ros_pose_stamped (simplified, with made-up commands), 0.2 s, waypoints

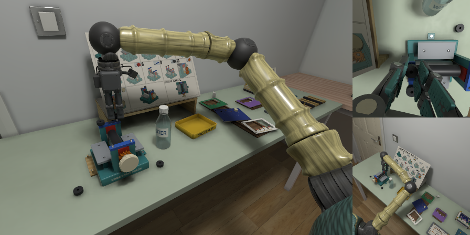R 753 -257 161, 0 0 -100, -57 82 0, 21. Base. Camera 395 201 458, 25 -83 -49, -95 -32 5
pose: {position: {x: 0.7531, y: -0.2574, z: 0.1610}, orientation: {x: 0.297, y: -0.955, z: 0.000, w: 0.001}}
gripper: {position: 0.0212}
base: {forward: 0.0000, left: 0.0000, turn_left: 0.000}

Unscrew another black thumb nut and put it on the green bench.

pose: {position: {x: 0.7527, y: -0.2572, z: 0.1612}, orientation: {x: 0.300, y: -0.954, z: 0.000, w: 0.000}}
gripper: {position: 0.0116}
base: {forward: -0.0001, left: 0.0000, turn_left: 0.000}
